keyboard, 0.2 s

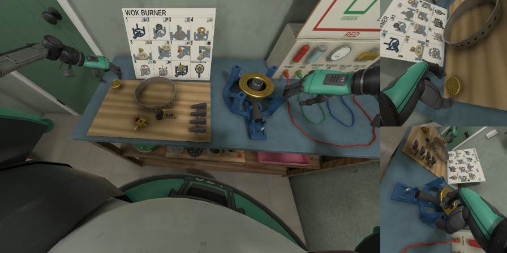R 355 351 284, 10 95 30, -88 -5 47, 34, tips 15 22 124, 23 70 125, 7 71 125, -10 40 66, -21 39 60. L -413 452 521, -8 98 16, -90 0 -44, 60, tips 15 -9 124, 23 -84 126, 7 -84 125, -10 -40 66, -21 -39 60. Base. Head 14 57. Camera 513, -2 88 47, 100 2 0

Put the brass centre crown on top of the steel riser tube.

L> d3 f11 s1
